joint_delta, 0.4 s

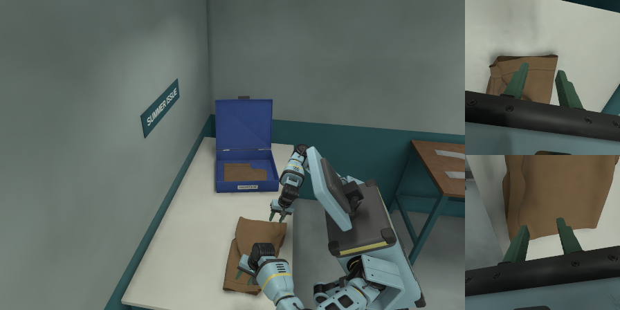R joints 142 44 -100 132 -90 83 -13, 426 -163 133, 25 -1 -97, 95 17 25, 44. L joints 133 49 -93 113 -100 83 148, 545 220 140, 35 0 -94, 93 -11 35, 44. Torso joints 342. Base. Camera 465 1000 1292, 14 -82 -55, -99 -17 1

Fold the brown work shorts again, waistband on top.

R501503500503500500500500 L501499500502500501503500 B554551498
